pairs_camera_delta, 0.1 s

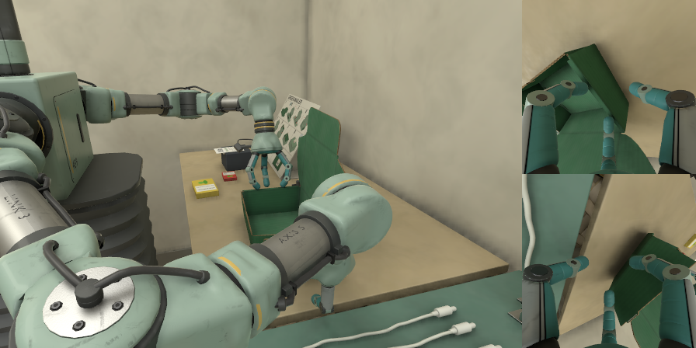R 90 180 587, -7 56 82, -14 -82 55, 66, tips 0 -41 144, 36 21 144, -36 21 144. L 23 30 957, 8 100 3, -14 -2 99, 67, tips 0 41 143, 36 -21 143, -36 -21 143. Base. Camera 441, -3 -94 -34

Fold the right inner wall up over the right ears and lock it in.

R: position x=-1 y=+2 z=+12 rotation rx=+0.0 ry=-0.2 rz=-0.1 grip=+1 thumb thumb_x=+0 thumb_y=+0 thumb_z=+0 index index_x=+0 index_y=+0 index_z=+0 middle middle_x=+0 middle_y=+0 middle_z=+0 | L: position x=-1 y=+10 z=+4 rotation rx=+0.3 ry=-0.1 rz=+0.1 grip=-1 thumb thumb_x=+0 thumb_y=+0 thumb_z=+0 index index_x=+0 index_y=+1 index_z=+1 middle middle_x=+0 middle_y=+0 middle_z=+1 | base forward=+0 left=+0 turn_left=+0.0
